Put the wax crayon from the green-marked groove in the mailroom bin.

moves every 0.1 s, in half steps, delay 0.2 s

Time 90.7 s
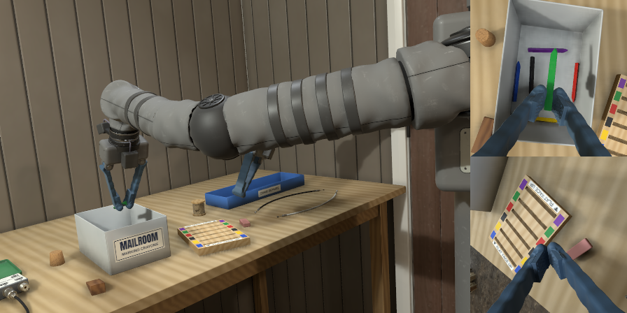C509 R496573544454583469523545586000e606515588 L428565503479593530584501554007e492515418

L500600500
L500578500
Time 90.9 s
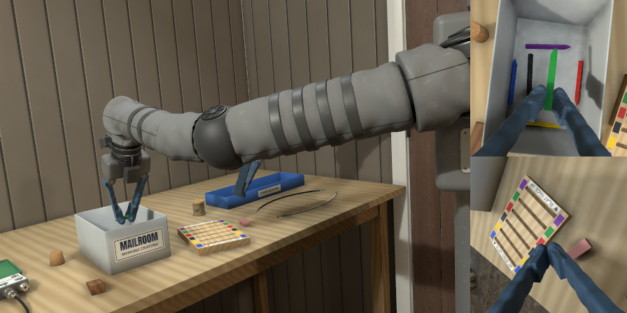C509 R496573544454583469524545586000e606515588 L428574504480593530584501554007e493519419

L500554500
L502536499
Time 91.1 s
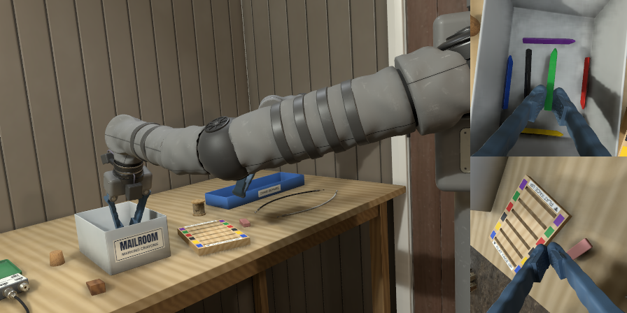C509 R496573544454583469524545586000e606515588 L428585503480593530584501554007e495525420

L500522500
hold
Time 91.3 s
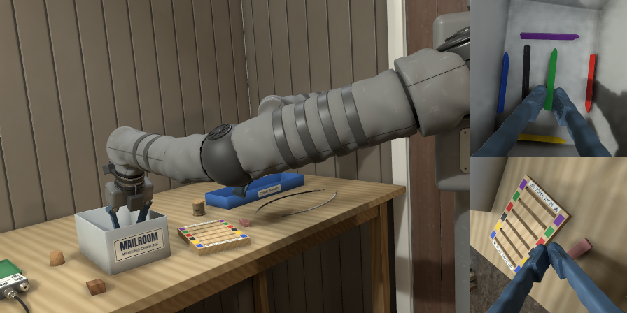C509 R496573544454583469523545586000e606515588 L428589504480593530584501554007e496527421

hold
hold
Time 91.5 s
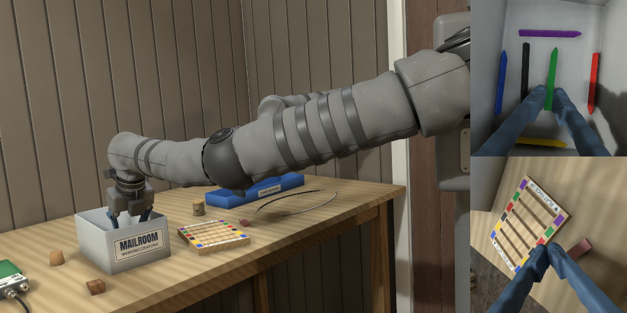C509 R496573544454583469523545586000e605515588 L428590503479593530584501554007e496527420

hold
R500500500500500500540 L500500500499500498513
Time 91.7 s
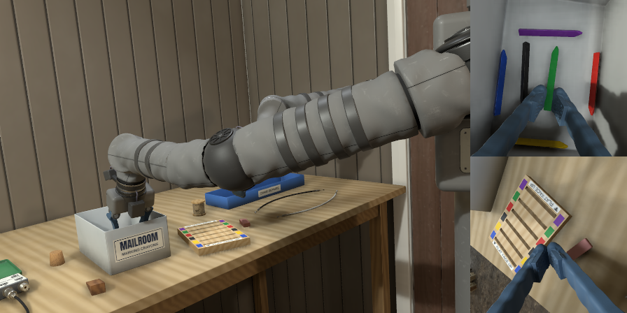C509 R496573544454583469523545586000e606515588 L428591503479593531584501554007e496528420

hold
hold
hold
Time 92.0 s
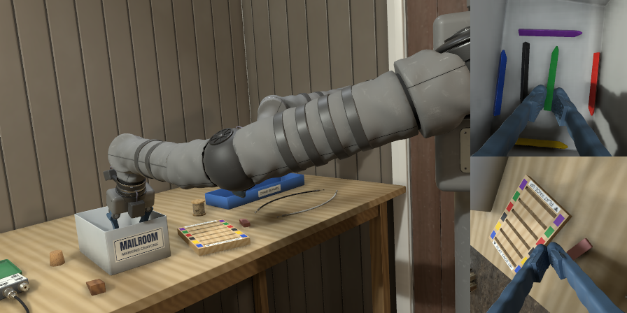C509 R496573544454583469523545586000e606515588 L428591504480593530584501554007e496527421

L500500500
hold
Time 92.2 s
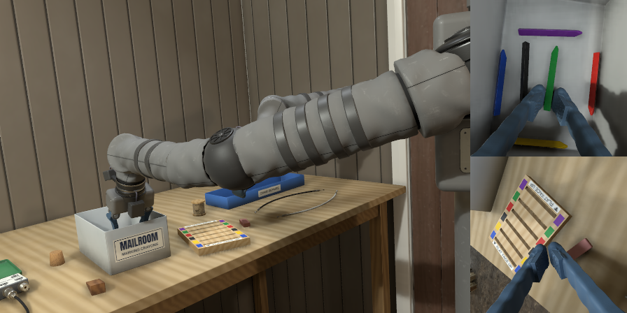C509 R496573544454583469523545586010e606515588 L428591504480593530584500554020e496527421

L500492500
L500476500
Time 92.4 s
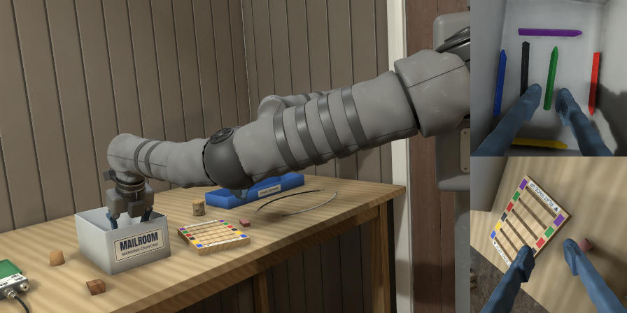C509 R496573544454583469523545586040e606515588 L428591504480593530584500554020e496527421

L500448500
L500416500
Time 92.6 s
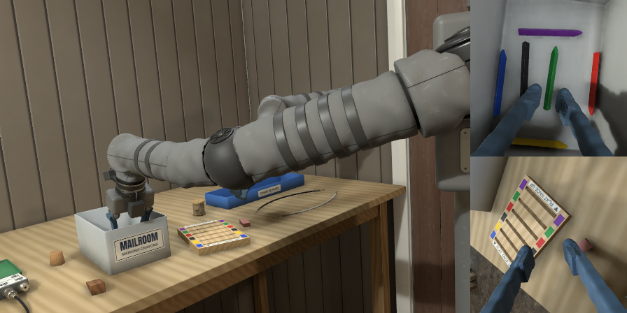C509 R496573544454583469523545586040e606515588 L428591504480593530584500554020e496527421

L500390500
L501378497e483444489
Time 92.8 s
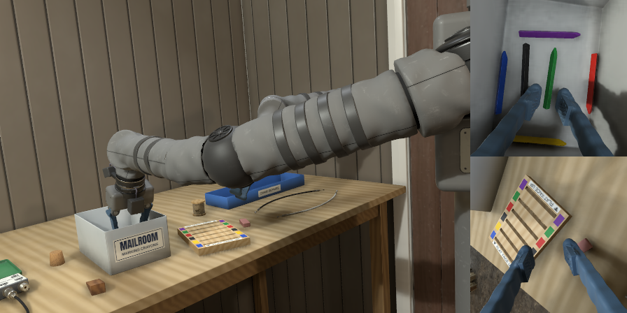C509 R496573544454583469523545586040e606515588 L428586503480593530584500554020e495524420

L511378489
L528384479
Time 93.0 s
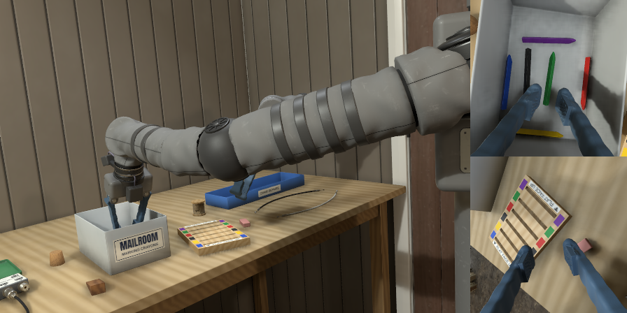C509 R496573544454583468523545586040e606515588 L428580504480593530584501554020e494522419

L541400472
L544424468
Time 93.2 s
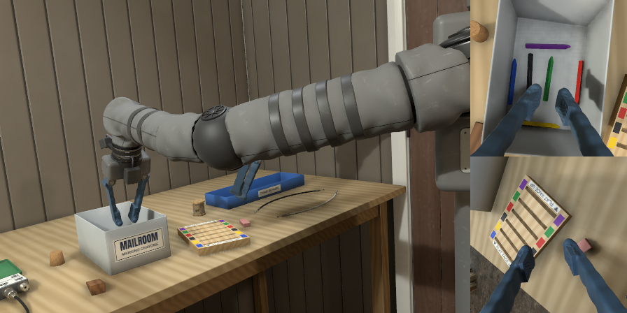C509 R496573544454583468523545586040e606515588 L429567503480593530584501554020e492516416

L535450474
hold
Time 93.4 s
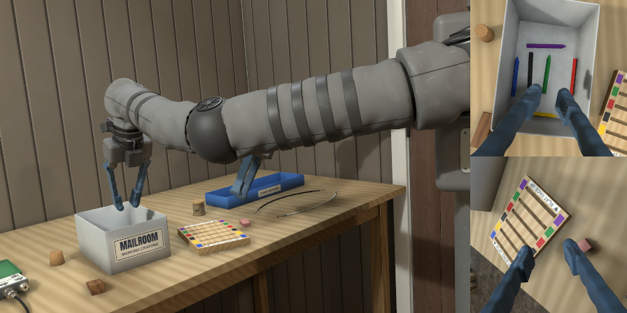C509 R496573544454583468523545586040e606515588 L432559500479593530584501555020e490513410

hold
hold
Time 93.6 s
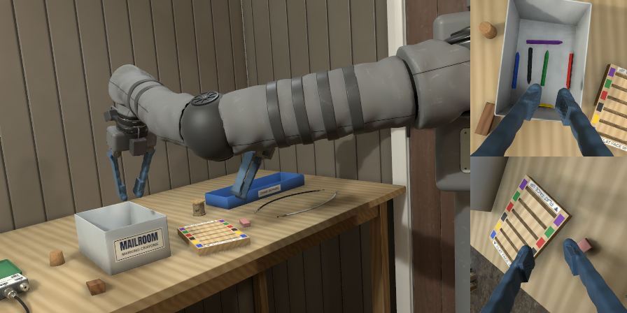C509 R496573544454583468523546586040e606515588 L435555498479593530584501555020e489512407

hold
hold
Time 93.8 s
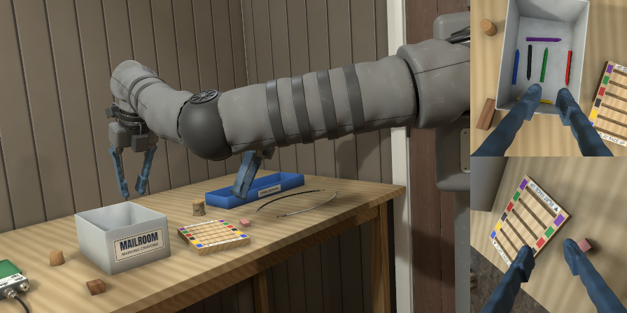C509 R496573544454583468523545586040e606515588 L435554498480593530584501555020e489512407

hold
hold
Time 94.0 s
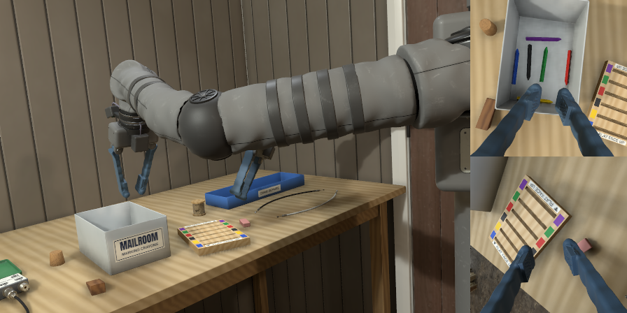C509 R496573544454583469523545586040e606515588 L435554498480593530584500554020e489512407

hold
hold
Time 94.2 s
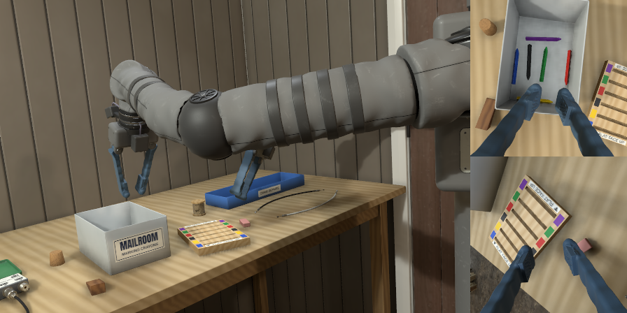C509 R496573544454583469523545586040e606515588 L435554498480593530584500554020e489512407

hold
hold
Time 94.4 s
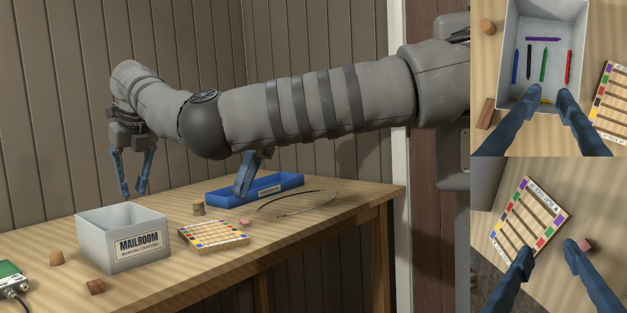C509 R496573544454583469523545586040e606515588 L435554498480593530584500554020e489512407

hold
hold
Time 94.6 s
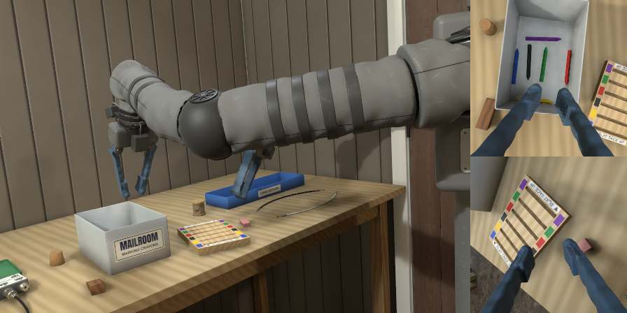C509 R496573544454583469523545586040e606515588 L435554498480593530584500554020e489512407

done
